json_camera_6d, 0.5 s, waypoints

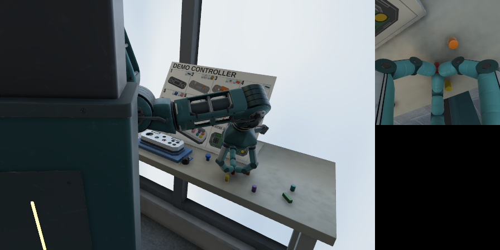R 136 135 646, -6 92 38, -4 38 -92, 6, tips 0 -12 136, 9 5 137, -10 6 137. Base. Camera 376, 6 -92 -38
{"arm": {"position": [0.136, 0.135, 0.646], "rotation": [0.997, 0.071, -0.015, -0.041, 0.382, -0.923], "gripper": 0.006, "thumb": [0.000, -0.012, 0.136], "index": [0.009, 0.005, 0.137], "middle": [-0.010, 0.006, 0.137]}, "base": [0.000, 0.000, 0.000]}

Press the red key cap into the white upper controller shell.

{"arm": {"position": [0.097, 0.085, 0.654], "rotation": [0.997, 0.072, -0.015, -0.041, 0.382, -0.923], "gripper": 0.000, "thumb": [0.000, -0.009, 0.135], "index": [0.005, 0.003, 0.134], "middle": [-0.006, 0.004, 0.134]}, "base": [0.000, 0.000, 0.000]}
